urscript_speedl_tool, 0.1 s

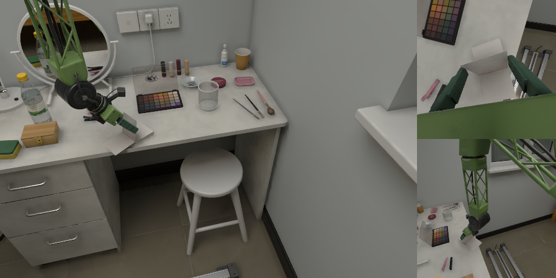R -287 703 830, 39 84 39, 67 3 -74, 86. Base. Camera 772, 0 68 73, 100 0 0

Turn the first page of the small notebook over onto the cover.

speedl(in_tool([-0.033, -0.002, -0.028, 0.02, 0.69, 0.00]), a=5)
rq_move(49)
set_base([0.000, 0.000, 0.00])
